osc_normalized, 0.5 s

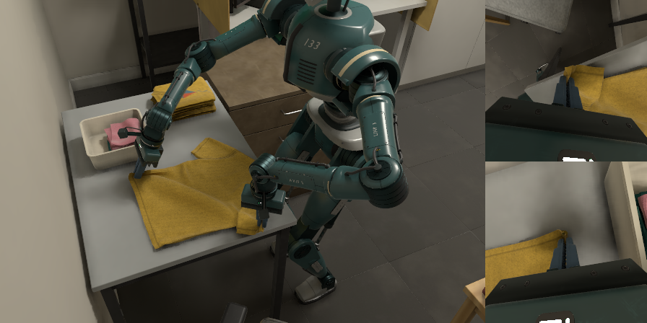R 629 -58 36, 45 -2 -89, 0 -100 2, 4. L 349 271 38, -1 0 -100, 80 -61 0, 3. Base. Camera 694 967 988, -28 -68 -68, -92 38 0

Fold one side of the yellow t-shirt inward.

[0.005, 0.127, 0.163, -0.150, -0.119, -0.081, 0.98, 0.000, 0.000, 0.000, 0.000, 0.000, 0.000, 0.95, 0.000, 0.000, 0.000]
